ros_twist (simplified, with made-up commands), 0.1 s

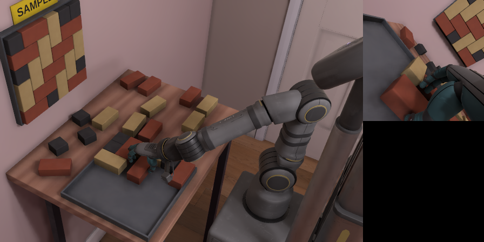R 413 176 39, 25 -10 -96, 97 1 25, 50, tips 12 8 104, 18 71 105, 3 70 105. Base. Camera -24 886 940, 31 -69 -66, -88 -47 7

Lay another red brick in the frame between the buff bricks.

twist: {linear: {x: 0.053, y: -0.002, z: 0.010}, angular: {x: 0.19, y: -0.16, z: 0.04}}
gripper: {position: 0.050}
thumb: {thumb_x: 0.000, thumb_y: 0.000, thumb_z: 0.000}
index: {index_x: 0.000, index_y: 0.000, index_z: 0.000}
middle: {middle_x: 0.000, middle_y: 0.000, middle_z: 0.000}
cmd_vel: {linear: {x: 0.000, y: 0.000}, angular: {z: 0.00}}
